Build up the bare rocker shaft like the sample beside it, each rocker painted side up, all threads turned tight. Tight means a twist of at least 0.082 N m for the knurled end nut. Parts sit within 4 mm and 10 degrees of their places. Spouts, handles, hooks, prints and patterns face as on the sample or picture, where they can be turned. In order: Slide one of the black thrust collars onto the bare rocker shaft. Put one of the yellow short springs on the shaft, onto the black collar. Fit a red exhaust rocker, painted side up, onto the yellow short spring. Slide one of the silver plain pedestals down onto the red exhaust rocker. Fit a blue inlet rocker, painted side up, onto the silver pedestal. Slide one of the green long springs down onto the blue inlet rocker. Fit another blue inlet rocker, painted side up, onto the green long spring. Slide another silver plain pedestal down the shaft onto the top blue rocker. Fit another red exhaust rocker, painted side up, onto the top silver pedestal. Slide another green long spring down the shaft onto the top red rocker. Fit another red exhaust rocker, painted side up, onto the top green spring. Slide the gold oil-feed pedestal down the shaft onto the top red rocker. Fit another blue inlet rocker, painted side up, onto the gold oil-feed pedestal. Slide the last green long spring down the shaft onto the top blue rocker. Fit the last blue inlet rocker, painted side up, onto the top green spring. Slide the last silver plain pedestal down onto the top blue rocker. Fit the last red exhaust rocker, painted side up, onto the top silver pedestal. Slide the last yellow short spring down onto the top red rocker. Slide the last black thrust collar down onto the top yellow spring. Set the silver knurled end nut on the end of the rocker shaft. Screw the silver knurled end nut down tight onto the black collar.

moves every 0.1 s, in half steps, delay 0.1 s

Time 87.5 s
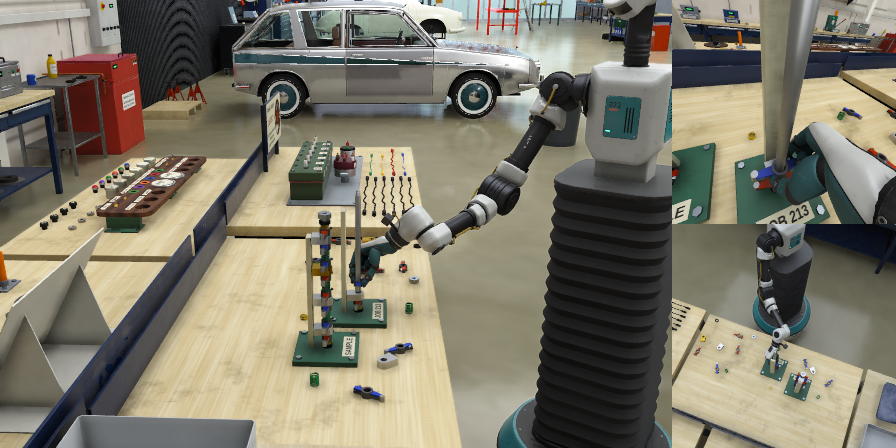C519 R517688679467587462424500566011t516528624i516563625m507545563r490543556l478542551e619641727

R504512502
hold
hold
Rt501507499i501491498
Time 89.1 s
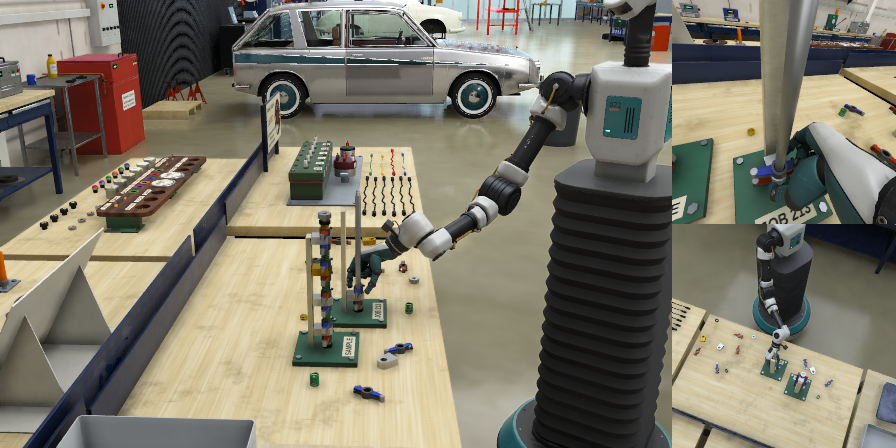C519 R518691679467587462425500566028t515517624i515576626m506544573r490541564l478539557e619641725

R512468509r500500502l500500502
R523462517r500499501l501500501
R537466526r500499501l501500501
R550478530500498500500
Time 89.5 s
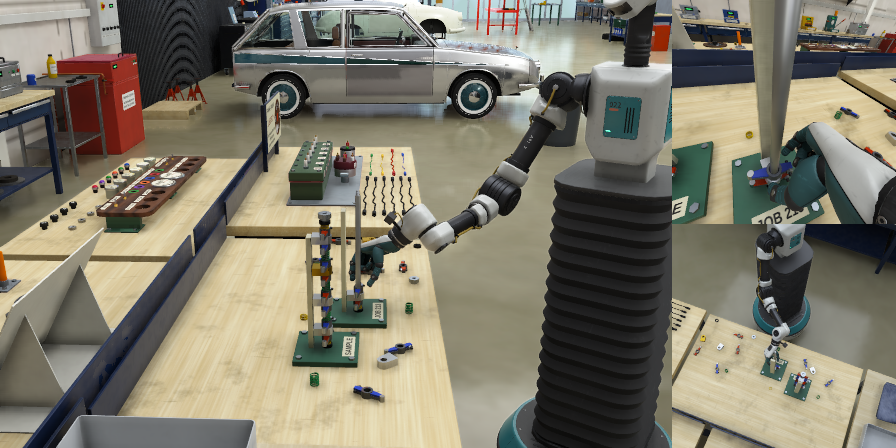C519 R520685681467587463425500566028t515517624i515576626m506544574r490541566l478539559e620642729

R561496525500492500500
R565510515500488500500
R572524504500482500500
R580536496500478500500
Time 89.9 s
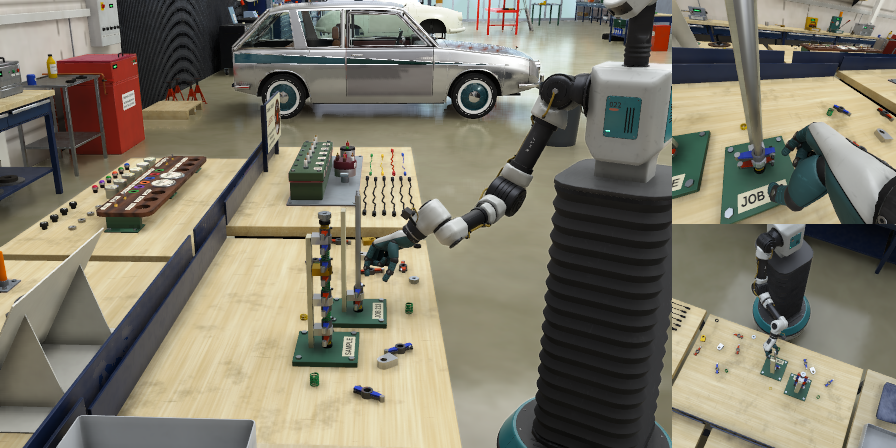C519 R531685685469587461421500562028t515517624i515576626m506544574r490540566l479539559e627646740

R582542492500474500500
R574540492500476500500
R564534493500478500500
R554530493500482500500
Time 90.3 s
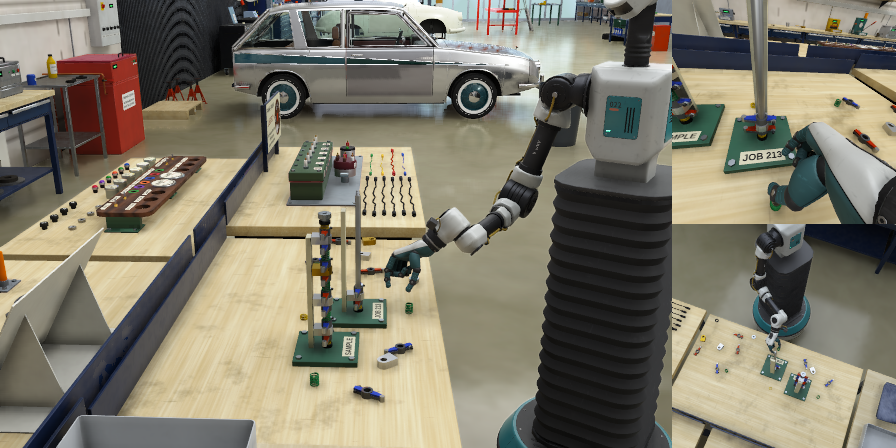C519 R546693684476587457412499548028t515517624i515576626m506544574r490540566l479539559e638650747

R546524494500486500500
R536520496500490500500
R524510497500492500500
R516506497
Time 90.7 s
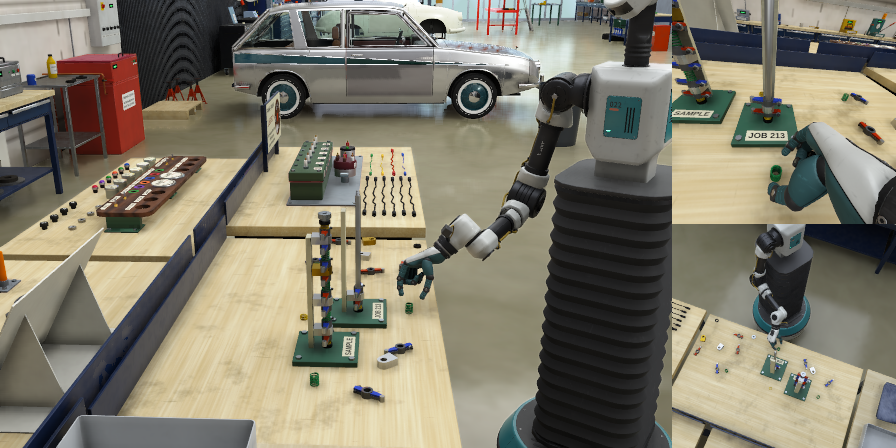C519 R554698683480587455409499540028t515517624i515576626m506544574r490540566l479539559e645652750

hold
hold
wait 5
R500498498
R500498498500498500500
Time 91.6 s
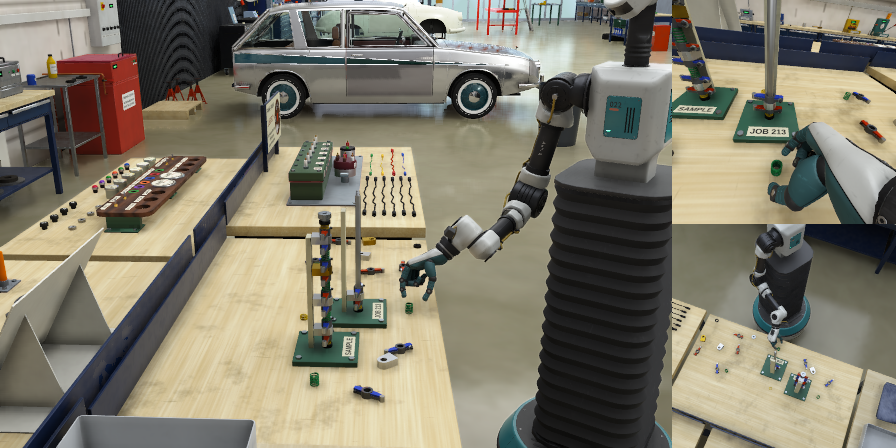C519 R556699683480587454408499539028t515517624i515576626m506544574r490540566l479539559e646652751

hold
hold
R494508496498502500500t500505500i500494500
R486520495
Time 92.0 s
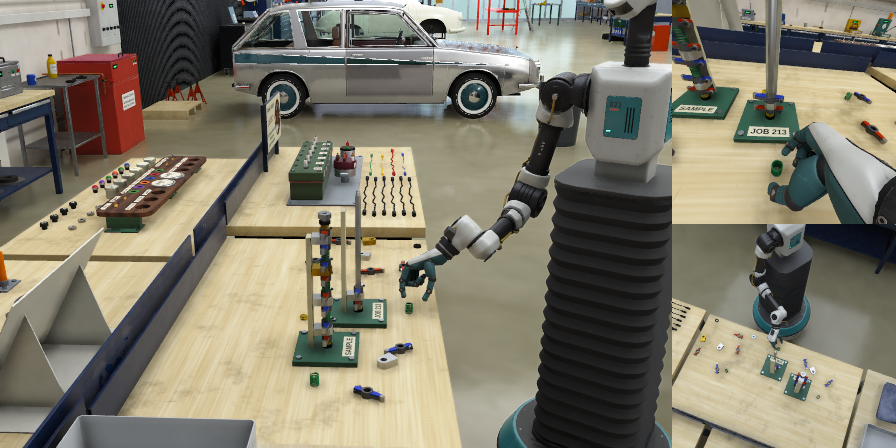C519 R555699683481587454408500538028t515517624i515576626m506544574r490540566l479539559e646652751

R482530495i500494500
R484534497t500504500i500494499
R490528499i500494500
R496518498t500503500i500495500
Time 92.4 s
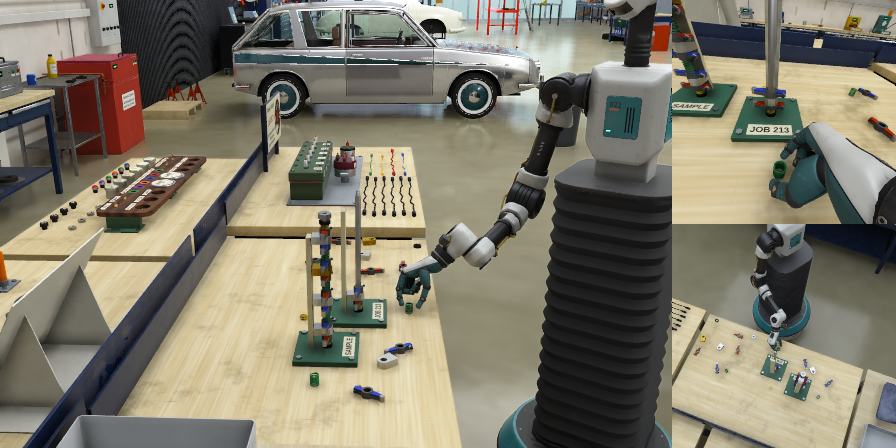C519 R552705682480586454408500539018t515523624i515569625m506544574r490540566l479539559e644652748

Rt500503500i500496500
Rt499504500i500494500
hold
Rt499504500i500495500
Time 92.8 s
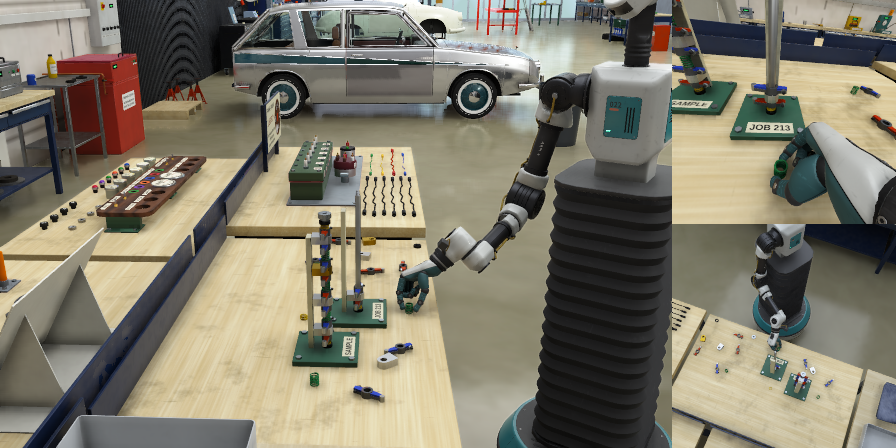C519 R552707682480586454408500539011t515527624i515563626m506544574r490540566l479539559e644652747

Rt500504500i501494500
Rt500501500i500497499
Rt501504499i501494498m500500498r500500498l500500499
Rm500500497r500500497l500500497
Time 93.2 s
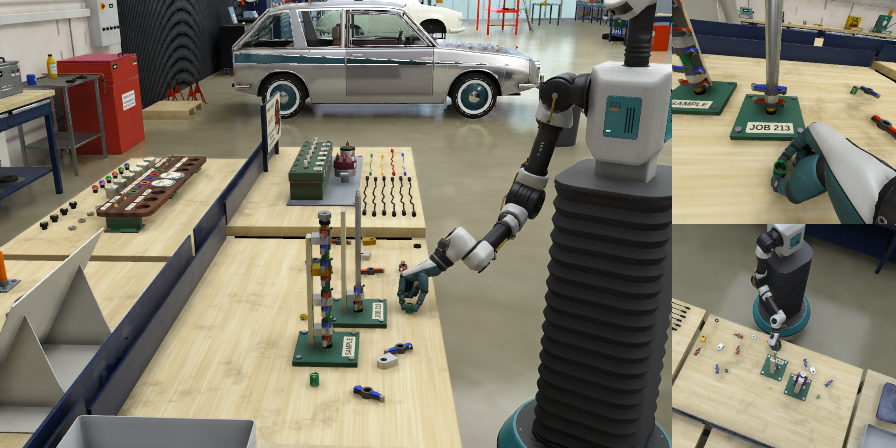C519 R552707682480586454408500539009t515527625i516560626m506544574r490540566l479539559e644652747

Rt501508499i501494499
R502494498m500500497r500500497
R502486498t500507499m500500497r500500497l500501498
R502470498
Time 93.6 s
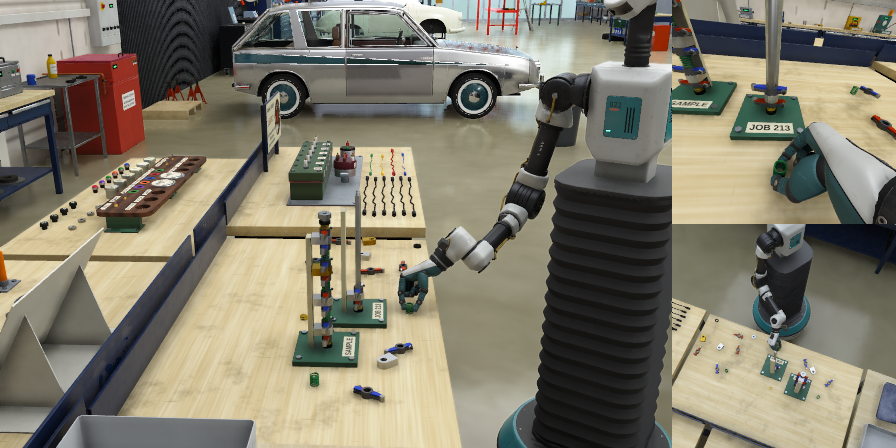C519 R552707682480586454408500539008t515529625i516560626m506544570r490540562l479539556e644652747

R500450500500502500500
R494428498500504500500i501493498m500500498r500501499l500500499
R488410499500506500500
R482398497500510500500
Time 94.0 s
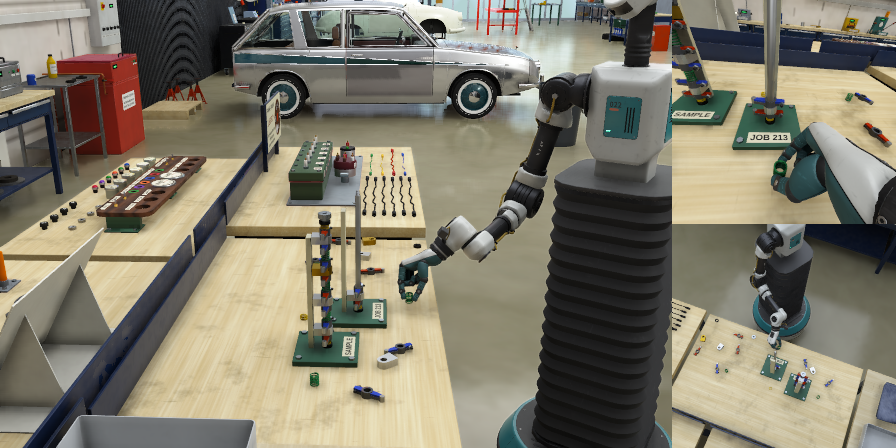C519 R551697682480586454409500541008t515529625i516560626m506544568r490541560l478540555e643651749

R476390497500514500500
R472388495500518500500
R470386496502518500500
R470388496502518500500
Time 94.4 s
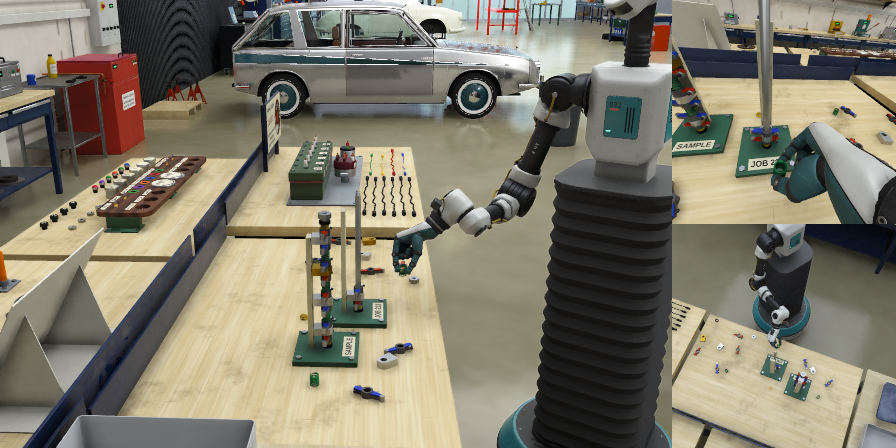C519 R546676682475586456413500549008t515529625i516560626m506544567r490541560l478540554e637650748

R468388496500518500500
R466386496500520500500
R466386496500520500500
R466388496500520500500
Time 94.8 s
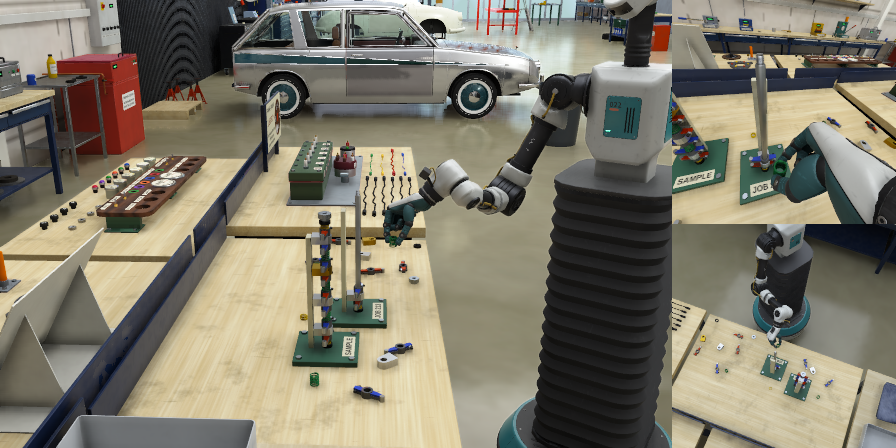C519 R539655681470586460420500560008t515529625i516560626m506544567r490541560l478540554e627646741

R466388496500520500500
R466392496500520500500
R468400498502518500500
R468408498502516500500
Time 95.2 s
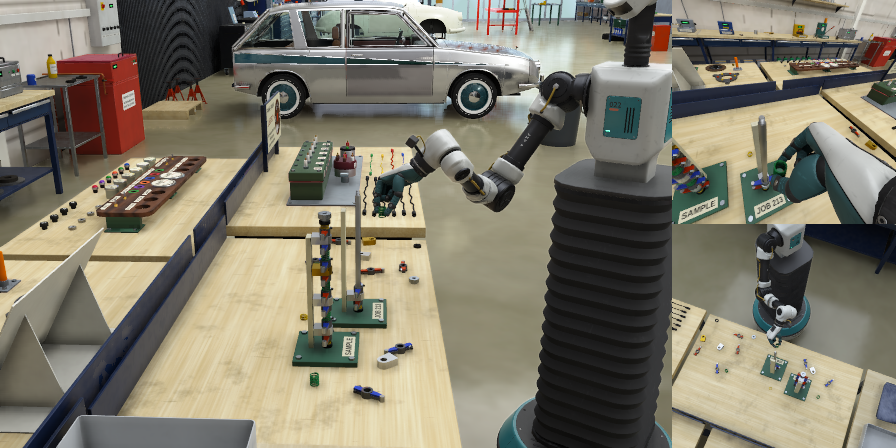C519 R532635681465586464428501570008t515529625i516560626m506544567r490541560l478540554e616639729

R472422497500514500500
R474434497500512500500
R480448497500510502500
R486462499500506502500
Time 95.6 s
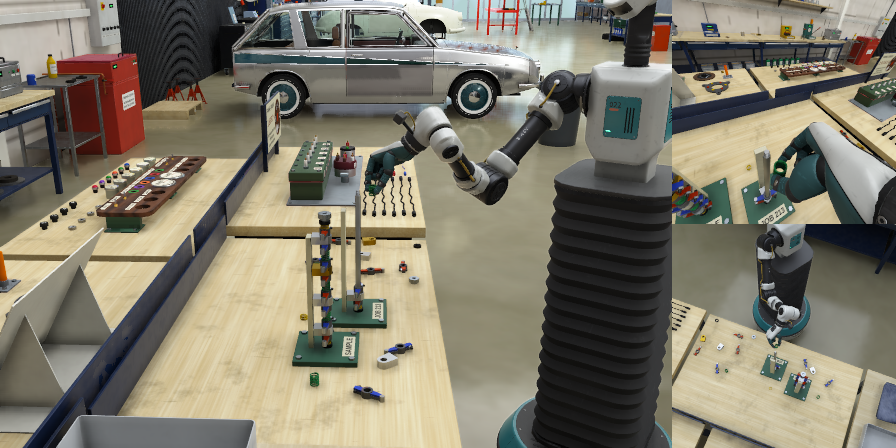C519 R526621680463587467435501576008t515529625i516560626m506544567r490541560l478540554e608631719

R492476498500504500500
R496484500
hold
hold
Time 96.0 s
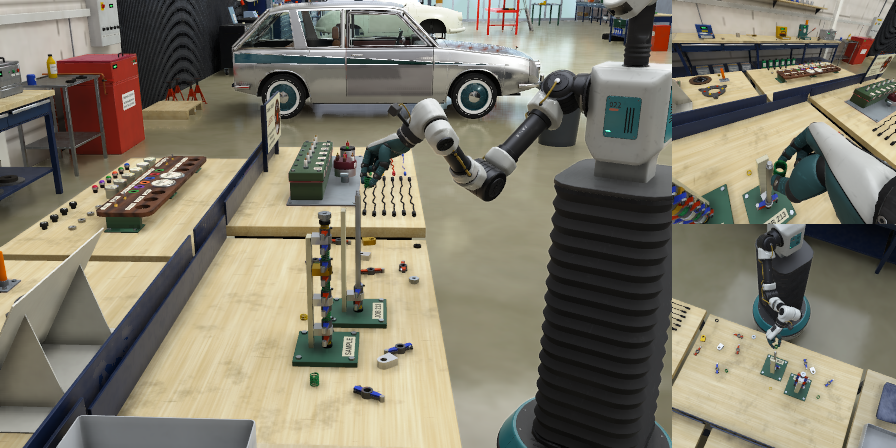C519 R523617680462587468437500578008t515529625i516560626m506544567r490541560l478540554e605627715

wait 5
R504496502
hold
hold
hold
R494494498500500502500
R484494497
R476496497
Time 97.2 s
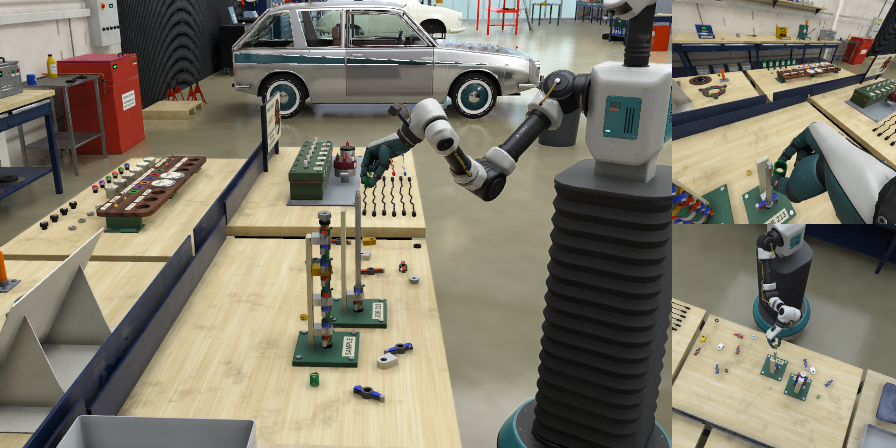C519 R523617680461587468437500578008t515529625i516560626m506544567r490541560l478540554e605627715

R474498497
R480500497
R490504497
R498510498
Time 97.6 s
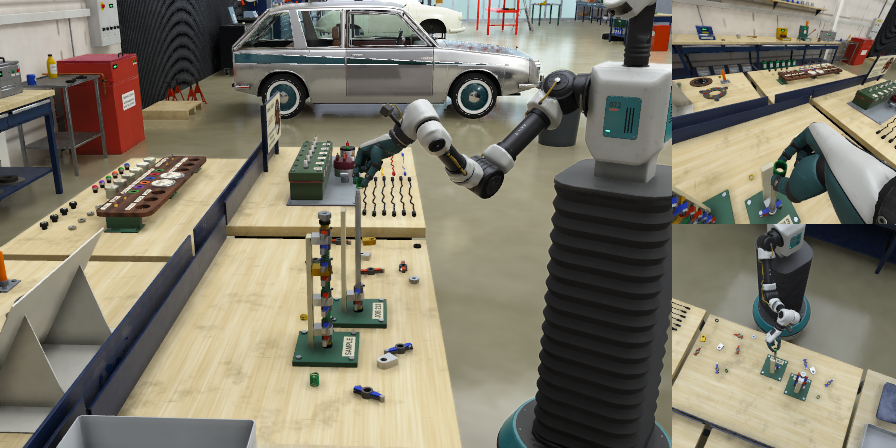C519 R518617679461587469437500578008t515529625i516560626m506544567r490541560l478540554e603624714

R502518500
R504520502
R504522502
R504526500
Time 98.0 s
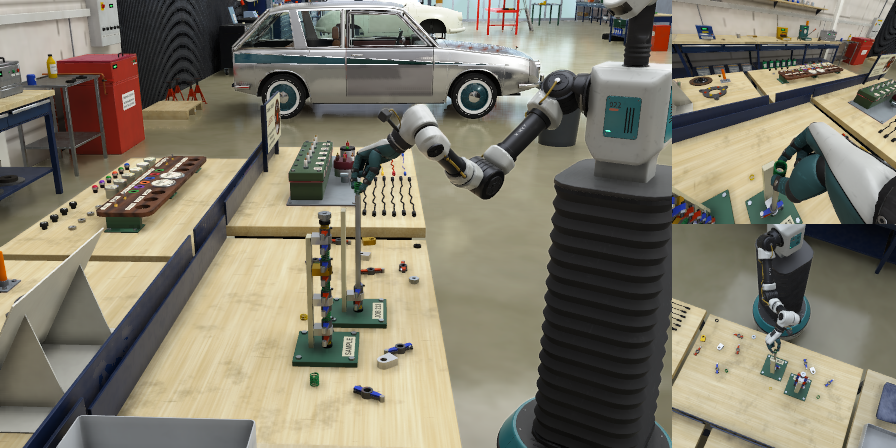C519 R517621679461587469437500578008t515529625i516560626m506544567r490541560l478540554e604626715

R502536500
R504554500
R504570500
R504592500
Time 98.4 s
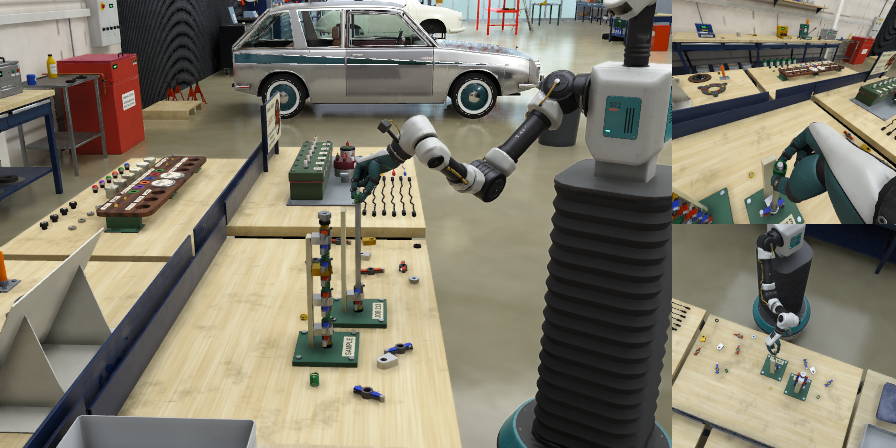C519 R517628679461587469437500578008t515529625i516559626m506544567r490541560l478540554e606629717

R502604502
R504610502
R504612502
R504612500
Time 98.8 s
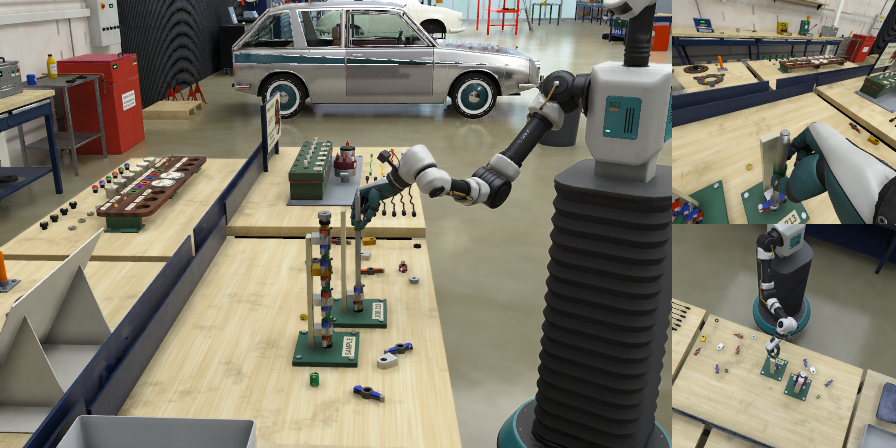C519 R517648679461587469437500578008t515529625i516559626m506544567r490541560l478540554e612635721

R504610500
R504604500
R504596500
R504580502
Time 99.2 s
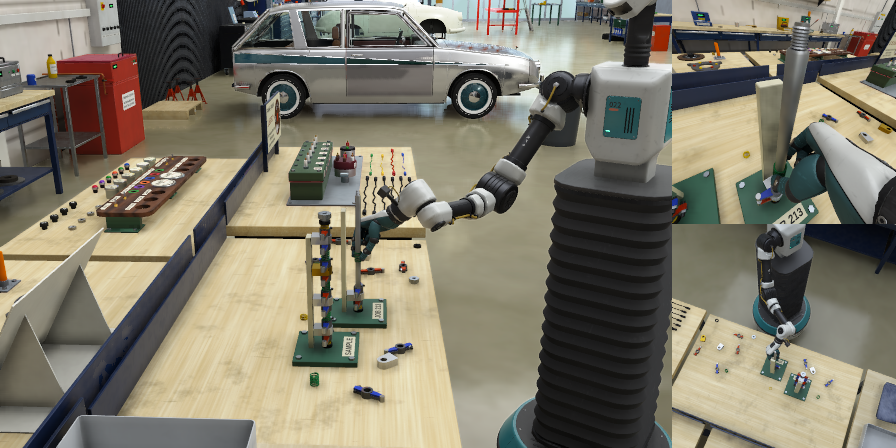C519 R517670679461587469437500578008t515529625i516560626m506544567r490541560l478540554e617639722

R504562502
R504542500
R502526500
R502510500
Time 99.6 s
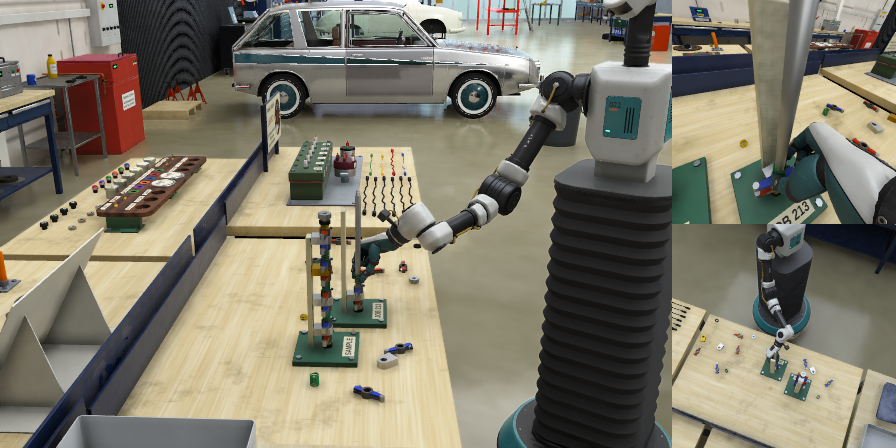C519 R517684679461587469437500578008t515529625i516560626m506544567r490541560l478540554e619639721

hold
hold
Rt500505499i500495499
Rt500502500i500498500
Rt500499500i500501500
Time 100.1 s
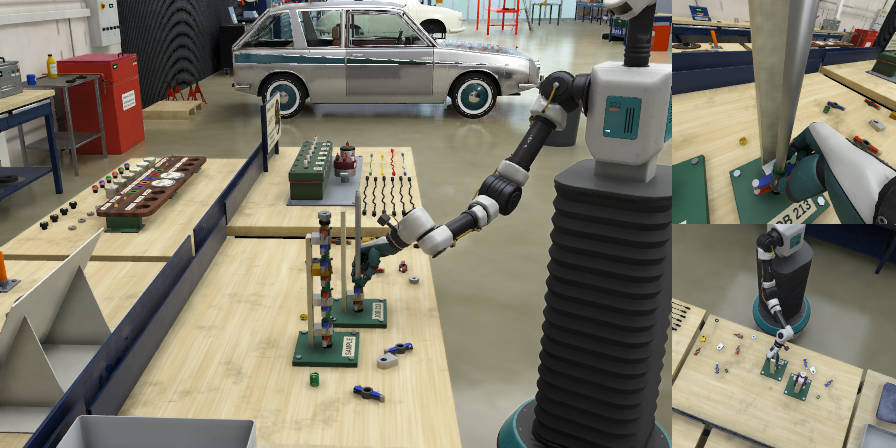C519 R517686679461586468437500578008t515529625i516560626m506544567r490541560l478540554e619639720

Rt500497500i500503500
Rt500495499i500505499
Rt500485499i500519498m500500502r500500502l500500502
Rt500488500i500518499r500500503
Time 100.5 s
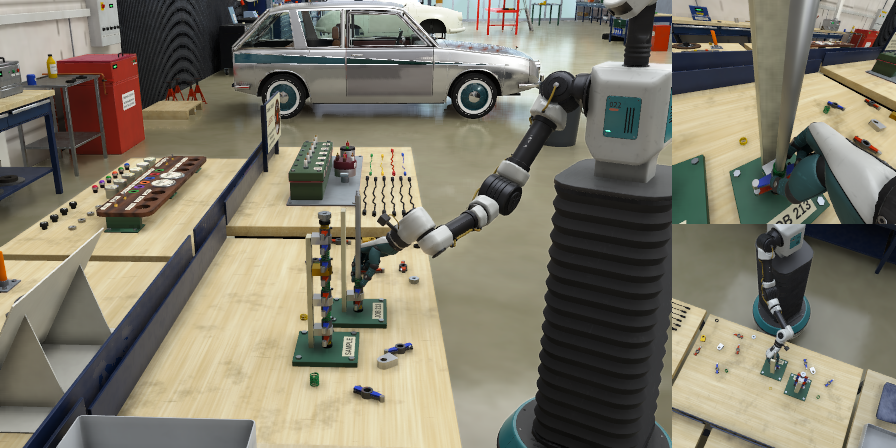C519 R517686679461587469437500578012t515526625i516562626m506544567r490541560l478540554e619639720

Rt500492500i500513500m500500502r500501503
Ri500503500m500499505r500500502l500500502
Rr500500502
R504494502m500500504
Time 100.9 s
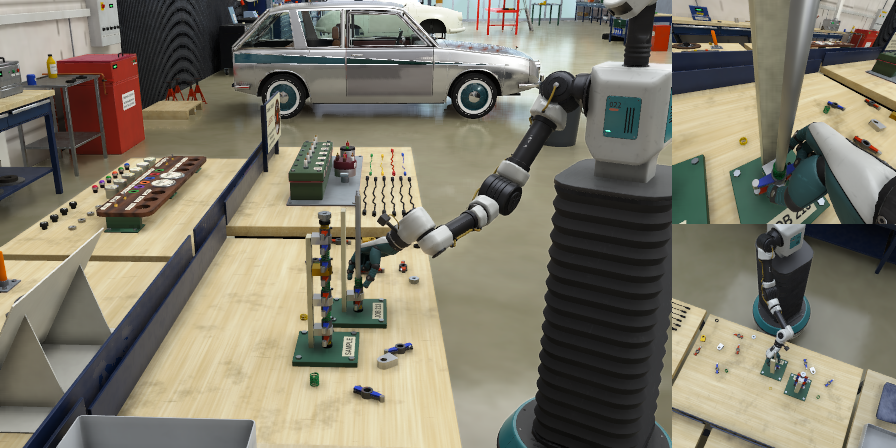C519 R517686679461587468437500578032t515515625i516579626m506544570r490541563l478540557e619639720

R506492506r500500502l501500501
R512488509t500501500r500499501
R525484519r500499501
R533482524l500499501
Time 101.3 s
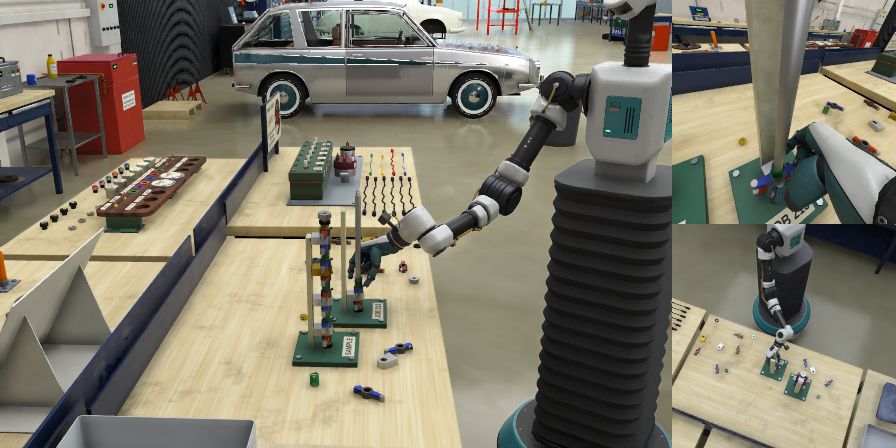C519 R518685680461586469437500578032t515514624i516578625m506544574r490541565l479540558e619640722

R533486528500498500500
R525490527502494500500
R517496525502488498500
R509500522502484496500
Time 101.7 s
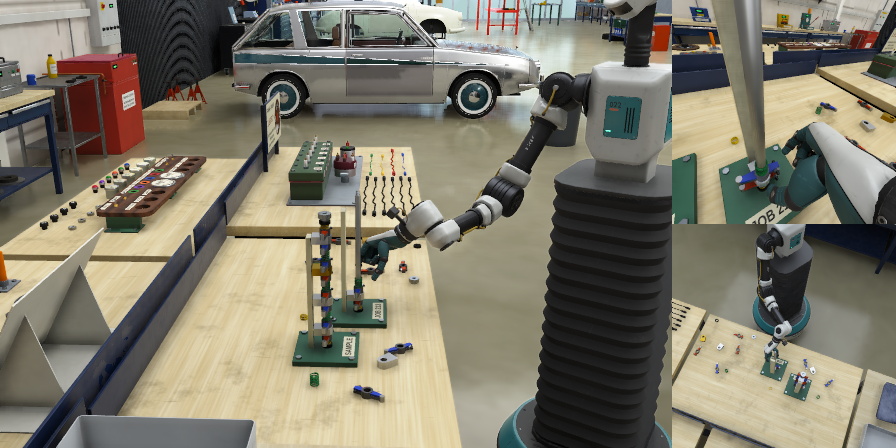C519 R523683685461587468436500577031t515515624i516578625m506544574r490540566l478539559e623644730

R505500518502486496500
R505498512502490498500
R504496508502494500500
hold
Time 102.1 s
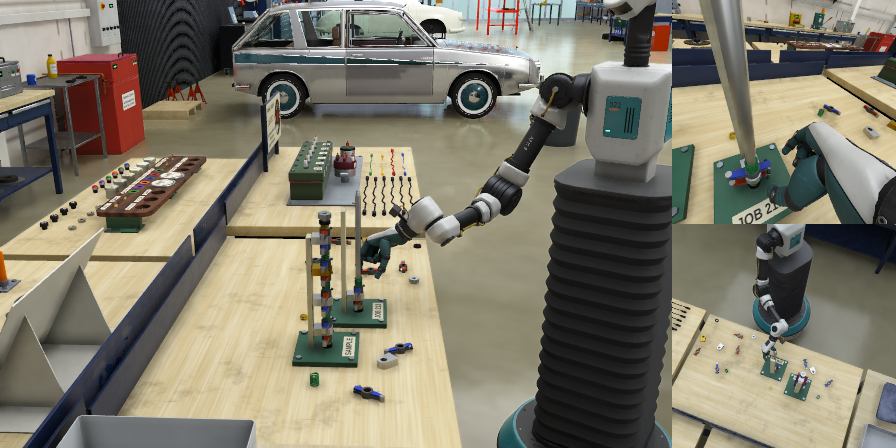C519 R525683688466588466429500571031t515515624i516578625m506544574r490540566l478539559e623644736

hold
hold
B499499500
B498496502
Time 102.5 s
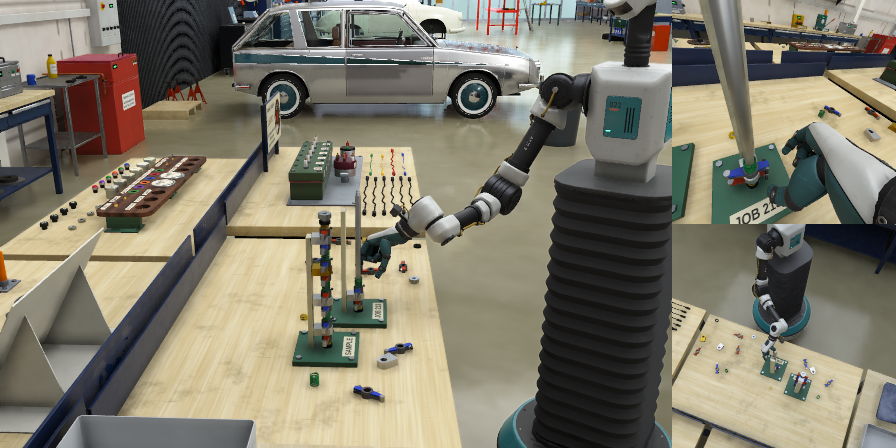C519 R525683689467588466428500570031t515515624i516578625m506544574r490540566l478539559e623644737

B495491504
B493485506
B490480508
B488476509
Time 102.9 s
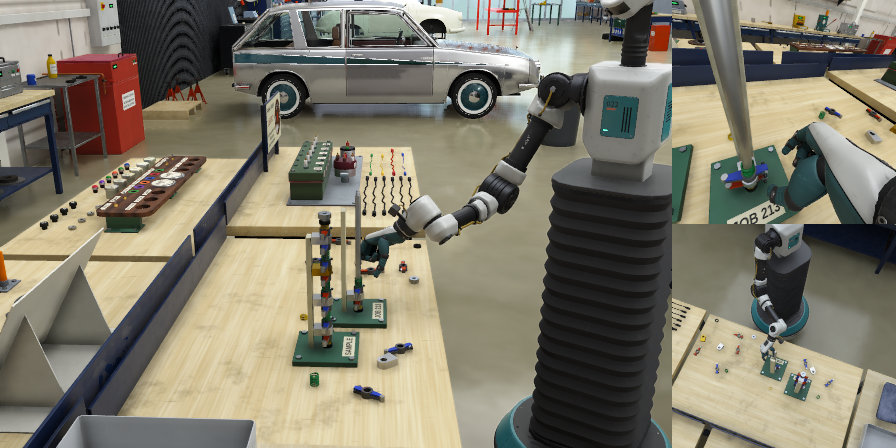C519 R523683691467588466428500569031t515515624i516578625m506544574r490540566l478539559e621644740

B486472511
R504496500 B484469513
B483465514
B481463515
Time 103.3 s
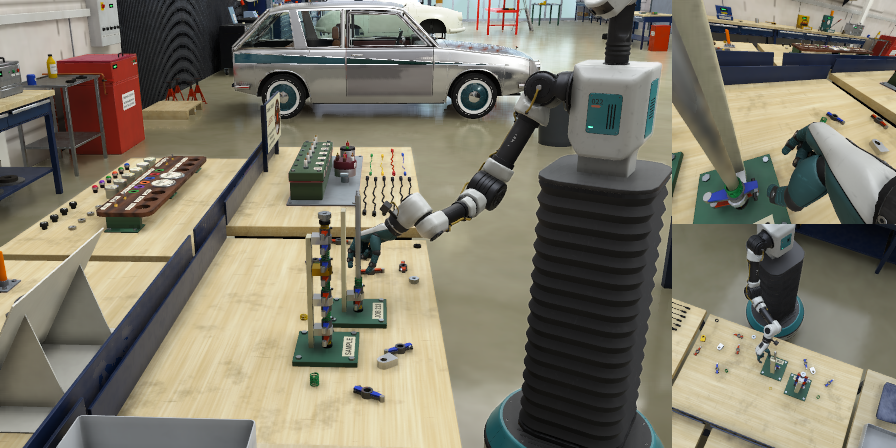C519 R518683697468588465425500566031t515515624i516578625m506544574r490540566l478539559e614644748

B481461516
B479459517
B479457517
B479458517
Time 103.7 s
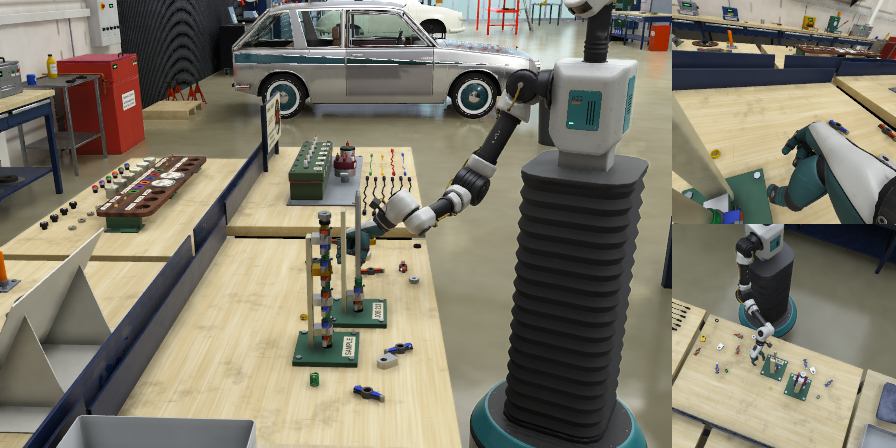C519 R510683704470588463422500563031t515515624i516578625m506544574r490540566l478539559e604644760

B480458517
B480460516
B481461516
B482464515
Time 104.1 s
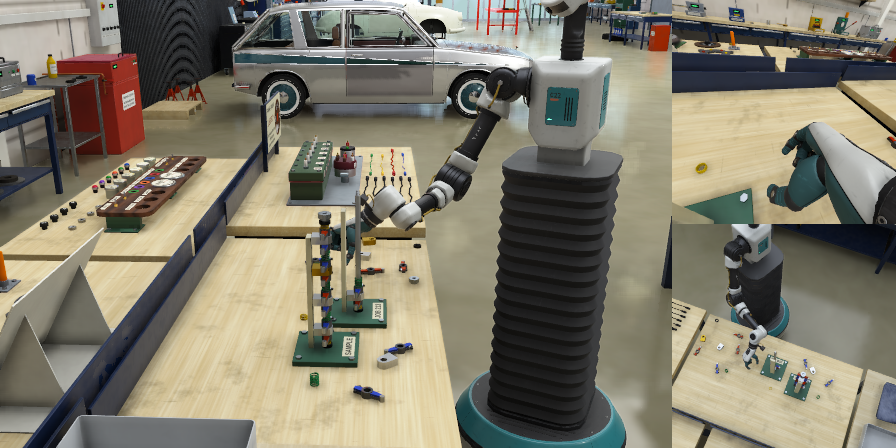C519 R501683712472588462419500559031t515515624i516578625m506544574r490540566l478539559e593644772

B483466514
B484470512
B487474510
B489478509
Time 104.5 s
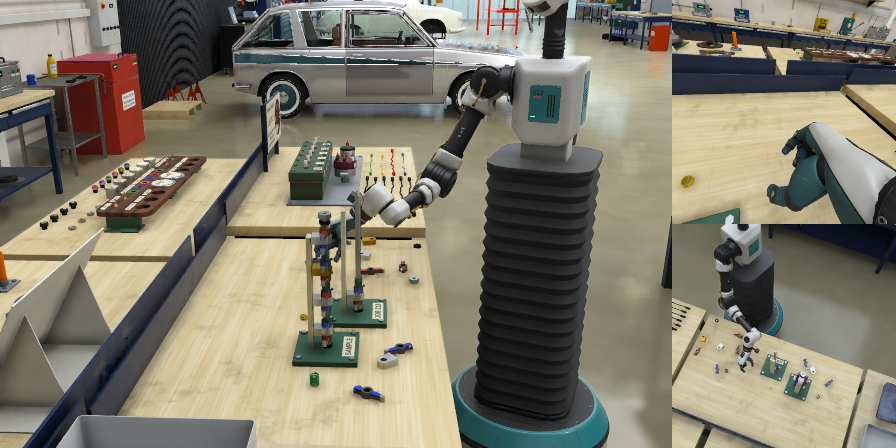C519 R495683718473588461417500556031t515515624i516578625m506544574r490540566l478539559e584644782

B491482507
B493487505
B496493503
hold
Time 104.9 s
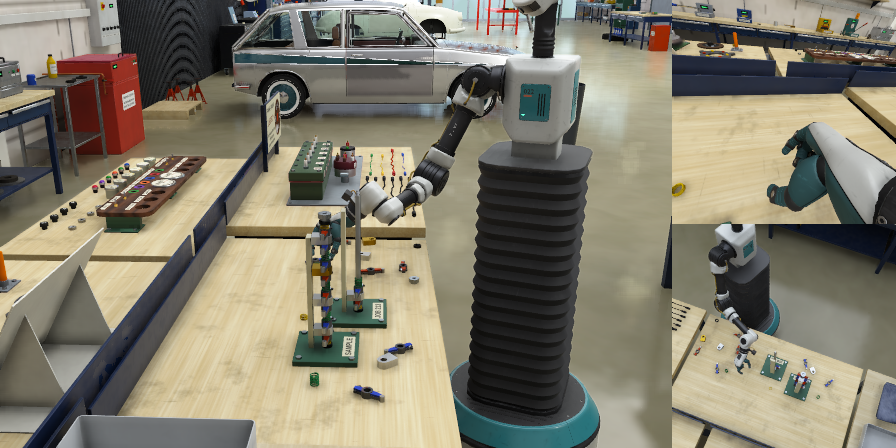C519 R491683721474588460416500554031t515515624i516578625m506544574r490540566l478539559e578644787

hold
hold
hold
hold
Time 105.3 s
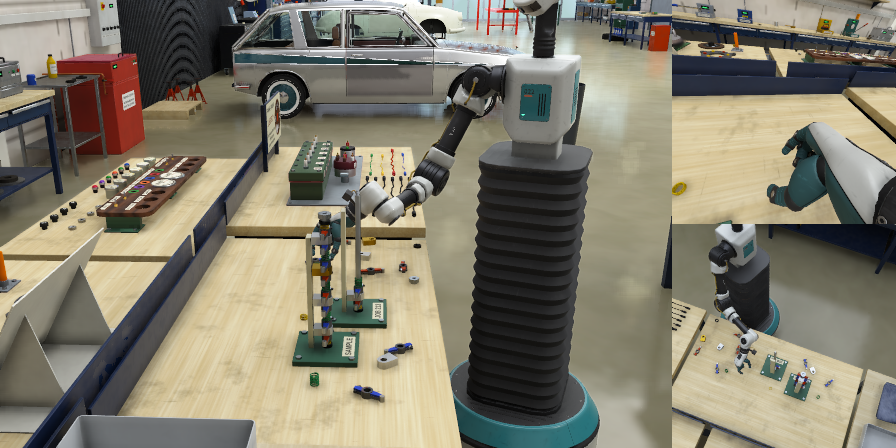C519 R492683720474588460416500554031t515515624i516578625m506544574r490540566l478539559e578644788

hold
hold
hold
R502496502500498500500
R501498506502494498500
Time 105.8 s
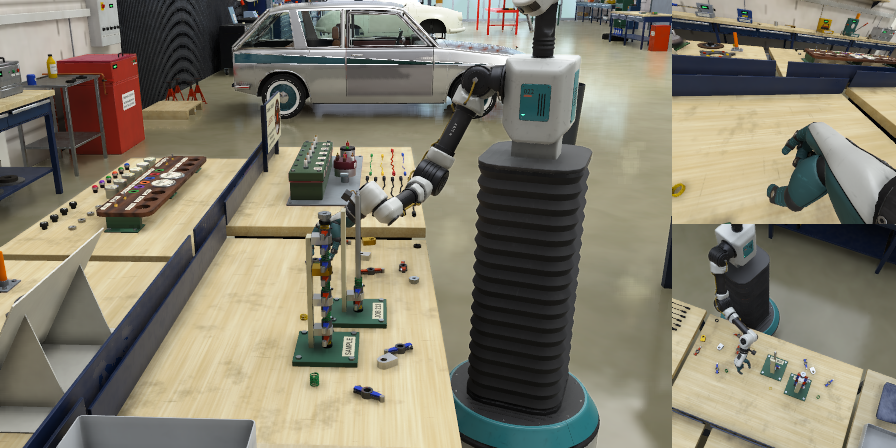C519 R491683721474588460416500554031t515515624i516578625m506544574r490540566l478539559e578644788

R500500514502486498500
R499502520504480499500
R496506530507474497500
R495506534509468497500
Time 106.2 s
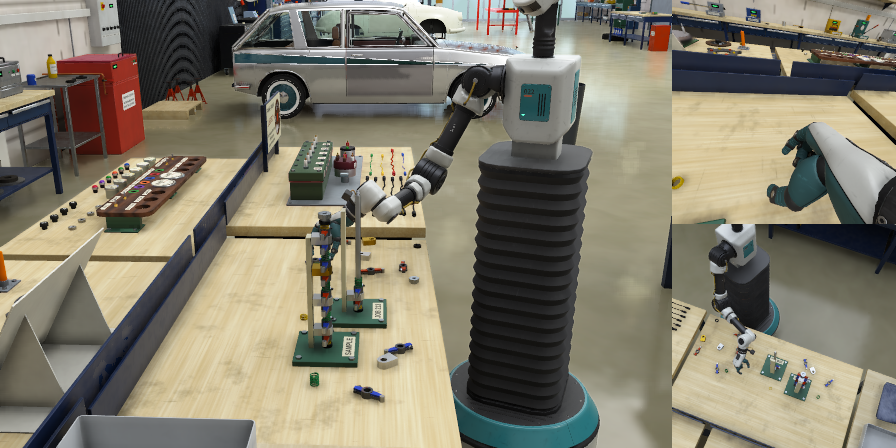C519 R491684723478589460412500548031t515515624i516578625m506544574r490540566l478539559e576644792

R494508540509462497500
R496508540509460497500
R496506540510460498500
R496506538510460498500
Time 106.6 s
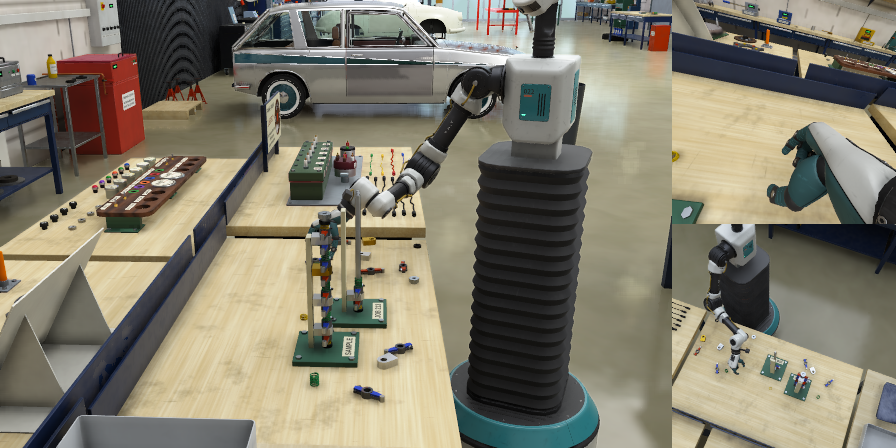C519 R490686730489592461403500526031t515515624i516578625m506544574r490540566l478539559e572641805

R496506538510460500500
R496508538510460500500
R496508540512462500500
R496508538512462502500
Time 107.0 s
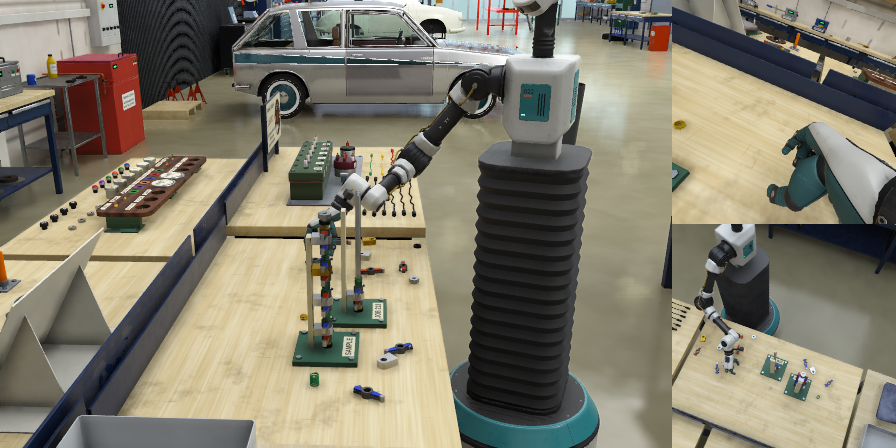C519 R489688738500594466400500499031t515515624i516578625m506544574r490540566l478539559e566635816

R496510538510460501500
R496510538510460503500
R496508540510460503500
R498508538510460503500
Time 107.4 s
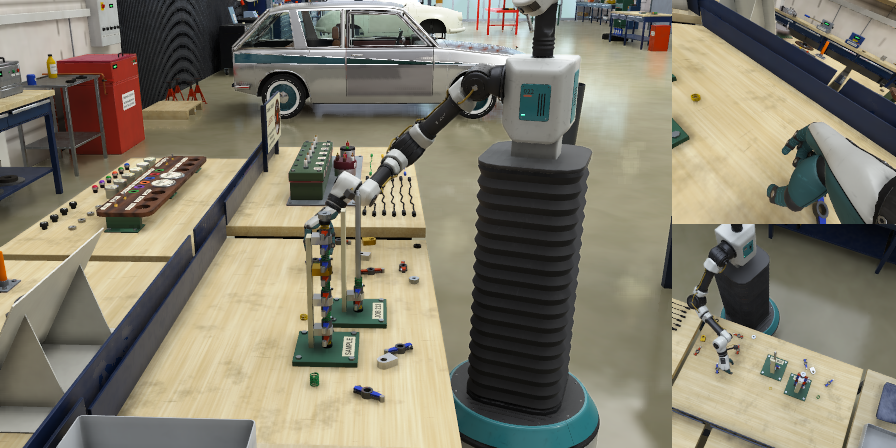C519 R489691745507596474404500473031t515515624i516578625m506544574r490540566l478539559e562628825

R498508538510460503500
R498510538511460506500
R498510538511460506500
R499510536509462507500
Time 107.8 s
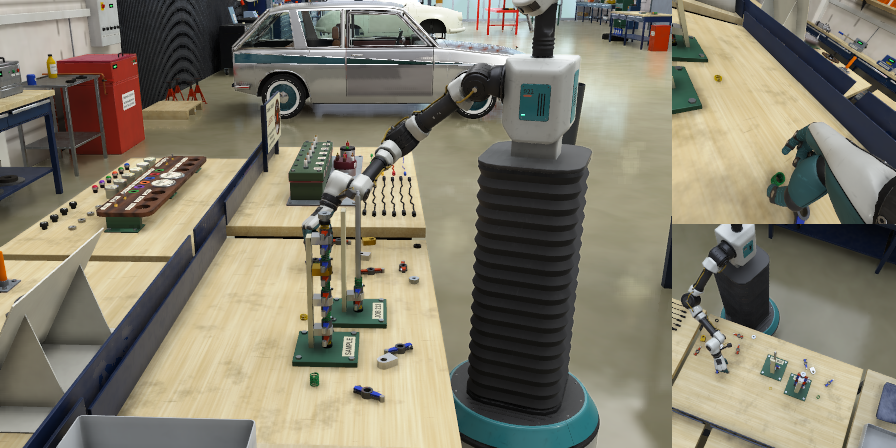C519 R488693753510598483414500448031t515515624i516578625m506544574r490540566l478539559e558621830

R499508536507460507500
R500508538507460507500
R500508538509460507500
R500508538509460509500
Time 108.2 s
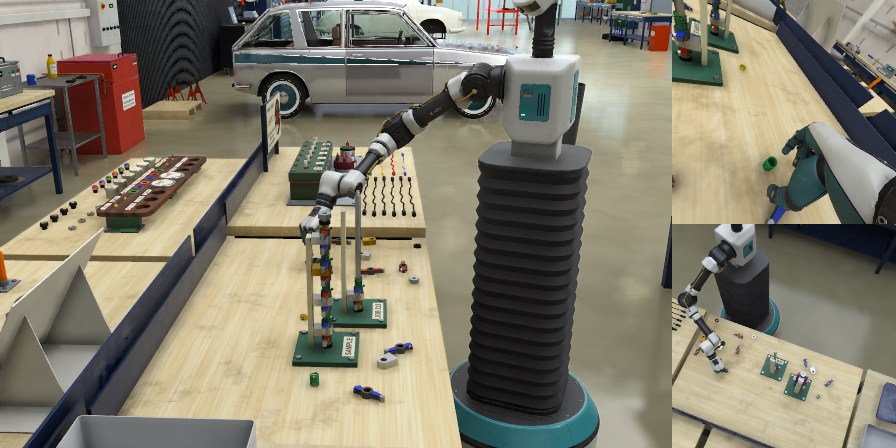C519 R487696761509599491431500428031t515515624i516578625m506544574r490540566l478539559e554615832

R501508536507462509500
R503508535505464509500
R503506531505468507500
R502504525503470507500
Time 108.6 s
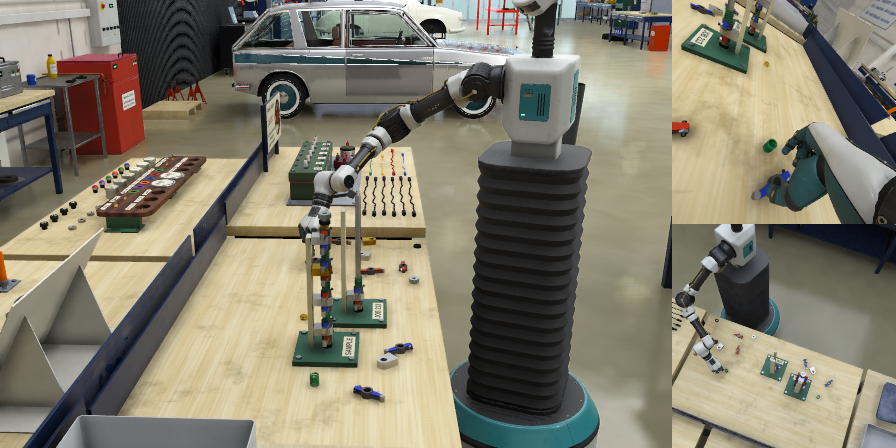C519 R487698769505600497451500413031t515515624i516578625m506544574r490540566l478539559e551610833

R501502520503476507500
R502502516501482504500
R502500510502488502500
R503498507502492502500
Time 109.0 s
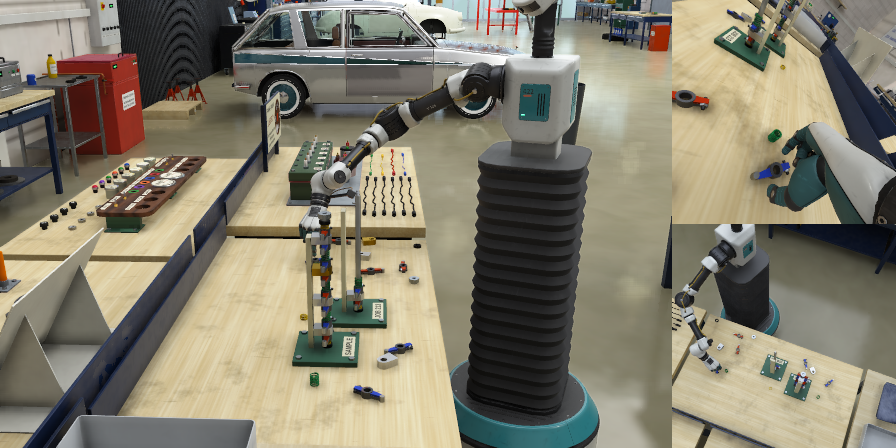C519 R486700773501600499466500406031t515515624i516578625m506544574r490540566l478539559e550608833

hold
hold
hold
hold
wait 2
